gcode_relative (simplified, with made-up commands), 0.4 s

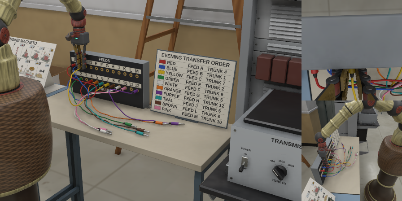R 692 342 184, 1 0 -100, 17 -99 0, 12. Base. Camera -638 -1324 803, 70 62 -36, 66 -75 -1

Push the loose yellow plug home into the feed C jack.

G91 G1 X-3.1 Y-0.9 Z-2.7 A0.0 B0.0 C0.0 S0.1
